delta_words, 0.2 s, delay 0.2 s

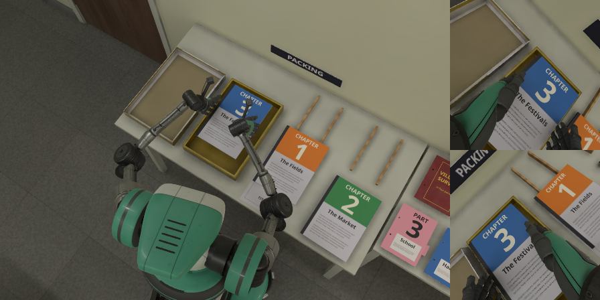R -80 1740 818, -52 64 56, 76 65 -4, 30, tips 56 104 74, 27 145 95, 5 153 102, -17 145 98, -40 124 84. L -125 1735 850, 74 62 -27, 32 -67 -67, 30, tips 56 -104 75, 27 -145 95, 4 -153 102, -18 -144 98, -40 -122 85. Base. Camera 2639, -7 93 36, 100 7 0

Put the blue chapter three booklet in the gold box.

R left 2 down 47 near 1 tipaway 1 ccw 1 tipleft 1 close 16t500500500i500500500m503484515r501495505l500501500 L right 2 down 49 near 1 tipnear 1 tipright 2 close 15t500500500i500500500m501512511r501507507l500500500 B500500500
